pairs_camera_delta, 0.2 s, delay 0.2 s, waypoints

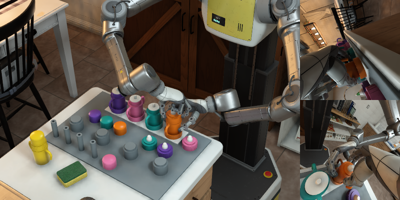R 90 54 1916, 3 78 63, 99 -9 7, 54, tips 13 15 134, 27 84 135, 8 85 136, -11 47 60. L 96 97 1959, -69 67 -28, 68 45 -58, 54, tips 13 -14 134, 26 -84 135, 7 -84 135, -11 -84 131. Base. Camera 1366, -3 -78 -63

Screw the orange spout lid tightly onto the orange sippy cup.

R: position x=+0 y=+0 z=+0 rotation rx=+0.0 ry=+0.2 rz=+0.1 grip=+1 thumb thumb_x=+0 thumb_y=+0 thumb_z=+0 index index_x=+0 index_y=+2 index_z=+0 middle middle_x=+0 middle_y=+2 middle_z=+0 ring ring_x=+0 ring_y=-1 ring_z=+0 | L: position x=+0 y=+1 z=+0 rotation rx=-0.2 ry=-0.5 rz=-1.0 grip=+1 thumb thumb_x=+0 thumb_y=+1 thumb_z=-1 index index_x=+0 index_y=-2 index_z=+0 middle middle_x=+0 middle_y=-2 middle_z=+0 ring ring_x=+0 ring_y=-2 ring_z=+0 | base forward=+0 left=+0 turn_left=+0.0
